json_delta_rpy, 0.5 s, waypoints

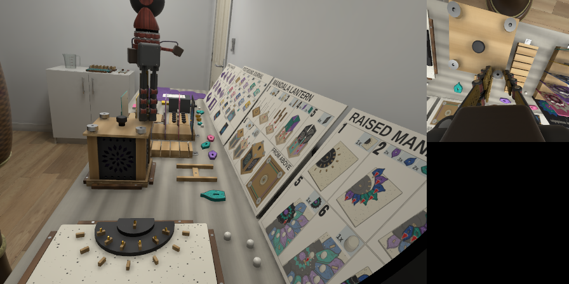R 541 192 164, 0 0 -100, -58 82 0, 31. Base. Camera 868 -489 359, -18 92 -34, 97 22 9

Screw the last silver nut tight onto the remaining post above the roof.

{"arm": {"position": {"x": -1.1, "y": 0.0, "z": -0.4}, "rotation": {"roll": 0.4, "pitch": 0.0, "yaw": 54.0}}, "base": {"forward": 0.1, "left": -0.1, "turn_left": 0.0}}
